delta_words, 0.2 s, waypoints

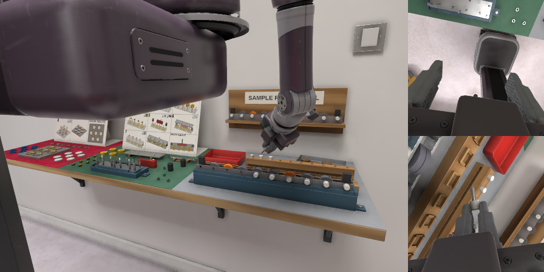R 192 203 671, -4 69 72, -47 -65 60, 12. L -305 15 715, 0 100 0, 91 0 -41, 94. Base. Camera 326, -1 24 97, 100 4 0

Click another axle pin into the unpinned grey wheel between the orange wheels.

R left 23 down 6 near 27 tipnear 2 cw 22 tipleft 17 close 12 L right 0 tipaway 0 B500500500
